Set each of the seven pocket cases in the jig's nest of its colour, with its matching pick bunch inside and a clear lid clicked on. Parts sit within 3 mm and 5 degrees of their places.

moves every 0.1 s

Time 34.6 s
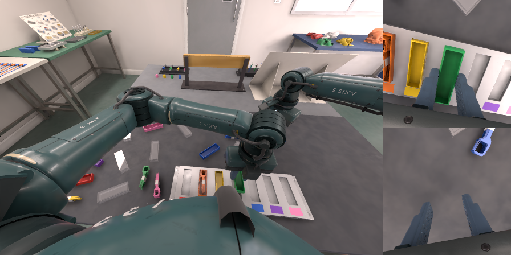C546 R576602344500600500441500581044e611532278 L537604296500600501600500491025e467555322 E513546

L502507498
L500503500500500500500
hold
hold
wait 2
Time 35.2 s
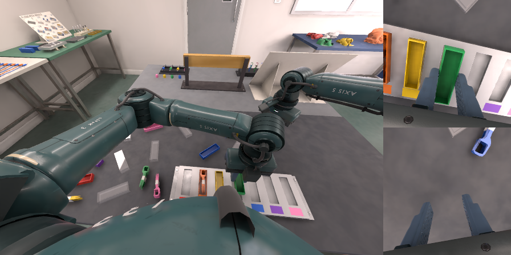C546 R576602344500600500441500581044e611532278 L537606296500600500600500491025e467556321 E513546

L500504499
L500508497
L500511496
L500512496
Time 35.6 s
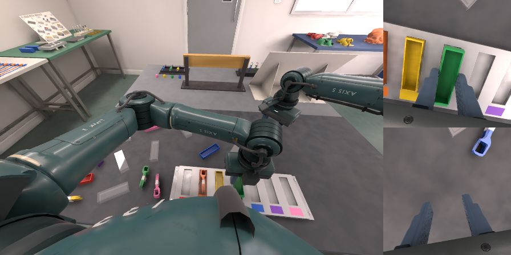C546 R576602344500600500441500581044e611532278 L537609295500600500600500491025e467558321 E513546

L499511498
L500509500
L500506500
L500505500
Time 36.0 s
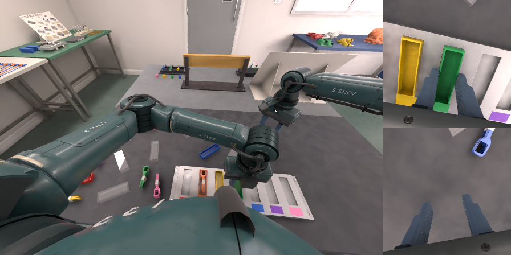C546 R576602344500600500441500581044e611532278 L537612295500600500600500491025e467560321 E513546

L500504500
L500502500499499500510
L500501500499499500509
L500500500500500500500
